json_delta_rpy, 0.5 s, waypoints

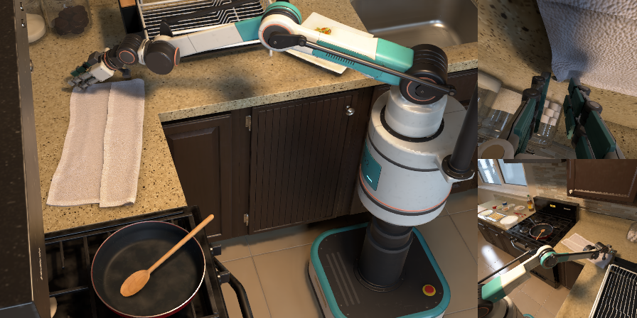R 967 -484 958, 69 -36 -63, 37 92 -13, 28. Camera 892 1272 2446, -17 -65 -74, -97 25 1

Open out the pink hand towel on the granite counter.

{"arm": {"position": {"x": -5.9, "y": 5.5, "z": 27.4}, "grip": 0.24}}
